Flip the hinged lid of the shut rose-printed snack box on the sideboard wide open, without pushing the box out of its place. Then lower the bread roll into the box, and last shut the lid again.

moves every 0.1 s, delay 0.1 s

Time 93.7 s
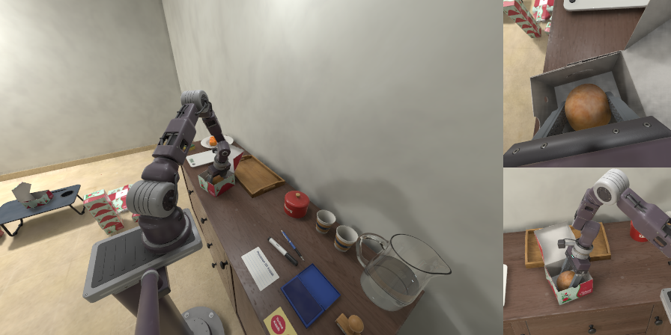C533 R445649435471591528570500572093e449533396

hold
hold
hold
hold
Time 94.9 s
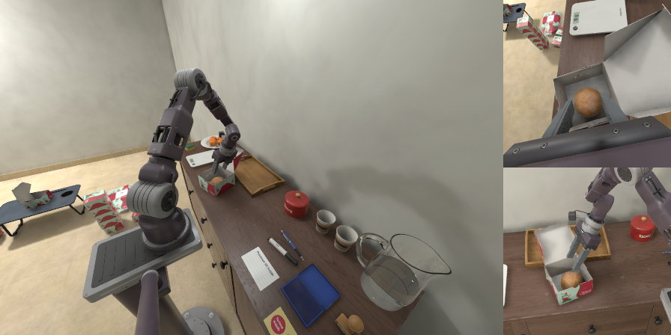C533 R458622429458584534573509568054e462518380

R553483486508508529500
R542485498508509530500
R531487511508509530500
R520488524508509529500
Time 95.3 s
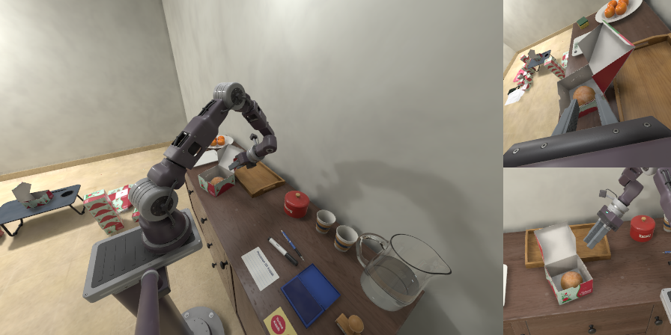C533 R476616425435559547573530562035e488531374

R515488531508509529500
R513488534508509530500
R513488534508509530500
R513488534508510529500
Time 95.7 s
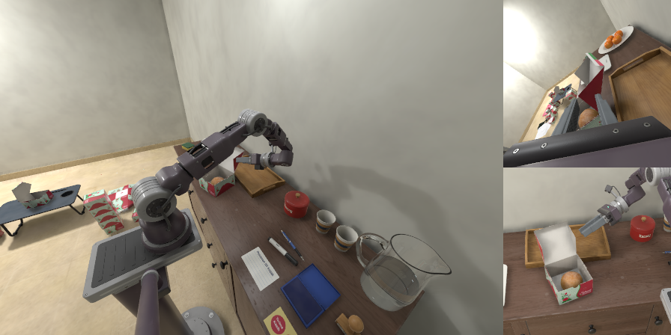C533 R482611437424526559563552558035e500551373

R513489532508510528500
R510492521506507519500
hold
R502499502
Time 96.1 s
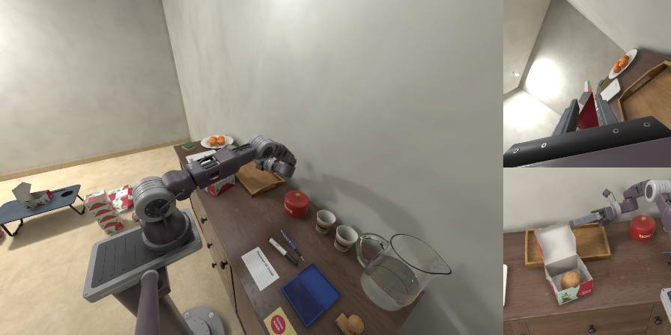C533 R487607447426498568551564557035e504566372

hold
hold
R490500510499500501500
R481500520
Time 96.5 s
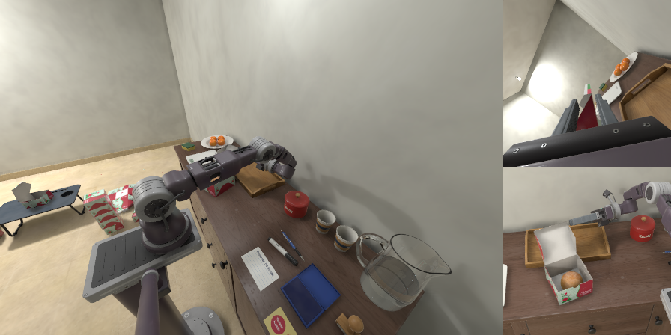C533 R486607448427497568551564557035e504566373

R477500523499499501500
R482501518
R489501511
R496500505499500500500
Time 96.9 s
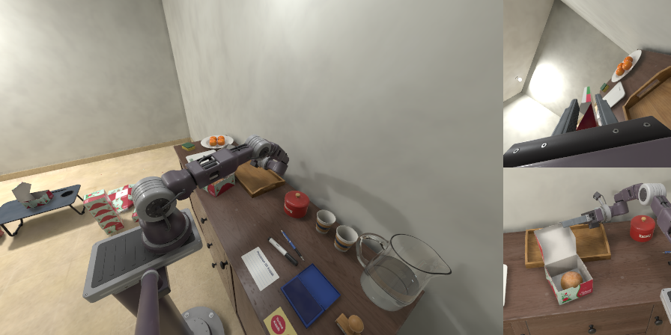C533 R479608455426497567550565557035e500566377

hold
R500500499500500500476
hold
R500500500
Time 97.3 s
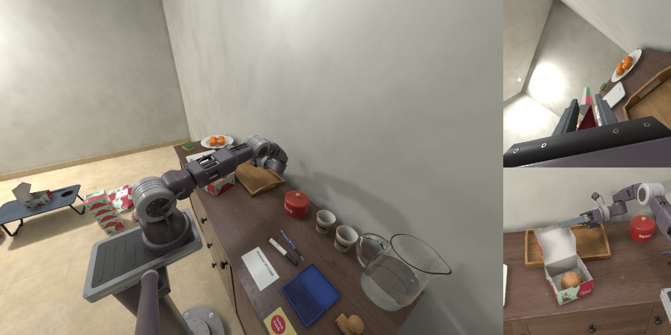C533 R478608455426497567550566557025e500566378

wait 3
R500500500500500500492
hold
hold
R496496495506500495500e498492501
R492492490511500491500
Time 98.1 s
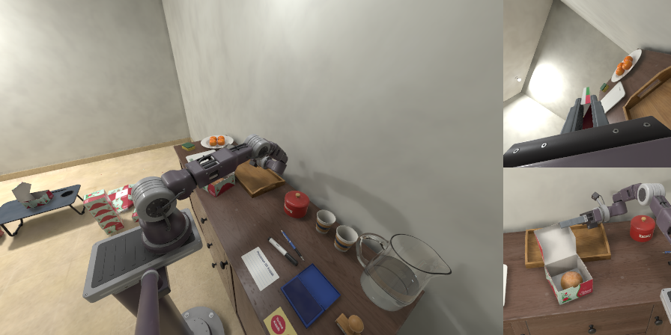C533 R479607455426497568550566557017e500565378

R488490486514500488500
R487491485515499487500
R486492484515499487500
R487493484514499487500
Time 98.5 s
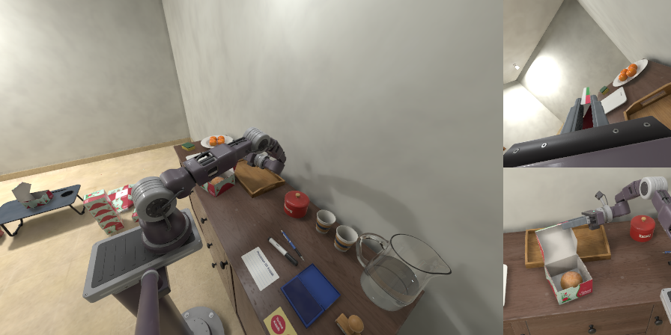C533 R474604450426497568559545567017e500557376

R486494483514499487500
R486496483514499488500
R485497483515498488500
R485498483515499488500
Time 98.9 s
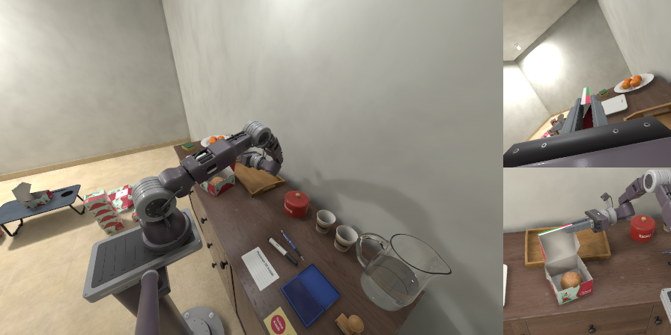C533 R469601444426497567565521573017e500551373

R486500483515499487500
R486501484514499488500
R486503484514499488500
R486504484514499488500e499496499
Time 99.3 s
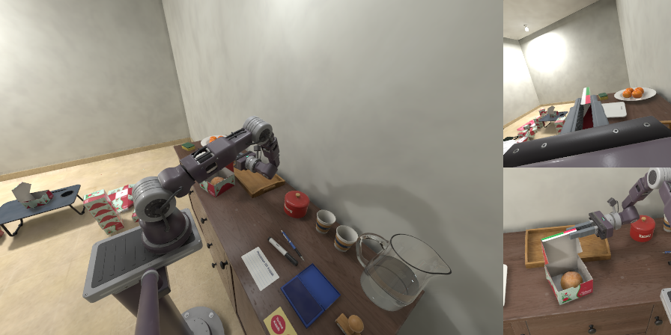C533 R463601438425497566566495575017e500548371

R486505483514499488500
R486507484514499488500
R486508484514499488500
R487510485514499487500
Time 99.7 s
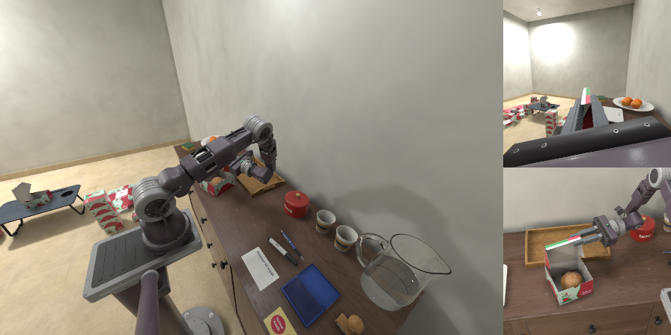C533 R458603431425497566563469571017e501548370

R487511485514499488500
R488511487513499489518
R492507491508499493500
hold
